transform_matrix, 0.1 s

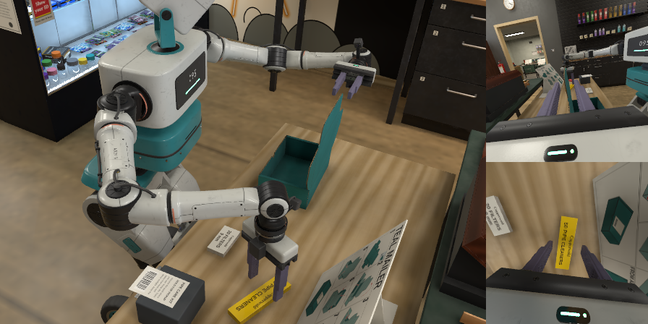R 499 -400 60, 1 0 -100, 86 -51 0, 73. L 550 200 272, -10 -100 0, -100 10 0, 36. Base. Camera 647 -1099 939, -24 77 -60, 95 32 4
right matrix: 0.506 0.863 0.005 0.499 0.863 -0.506 0.000 -0.400 0.003 0.005 -1.000 0.060; gripper: 0.073
left matrix: -0.002 -0.995 -0.097 0.550 0.000 0.097 -0.995 0.200 1.000 -0.002 0.000 0.272; gripper: 0.036
base: 0.000 0.000 0.000

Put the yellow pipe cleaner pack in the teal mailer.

right matrix: 0.505 0.863 0.006 0.493 0.863 -0.505 0.000 -0.406 0.003 0.005 -1.000 0.045
left matrix: -0.002 -0.995 -0.097 0.550 0.000 0.097 -0.995 0.201 1.000 -0.002 0.000 0.272
